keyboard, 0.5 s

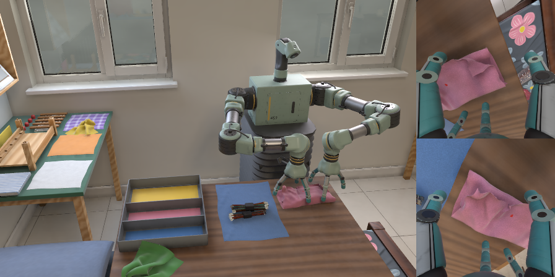R 357 928 1254, 0 100 0, 99 0 13, 142, tips 0 -82 146, 71 41 147, -71 41 147. L 504 929 1274, 0 100 0, 99 0 13, 142, tips 0 82 147, 71 -41 146, -71 -41 146. Base. Camera 973, -1 47 88, 100 2 0

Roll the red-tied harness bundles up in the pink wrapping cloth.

R> f17 s1 L> f17
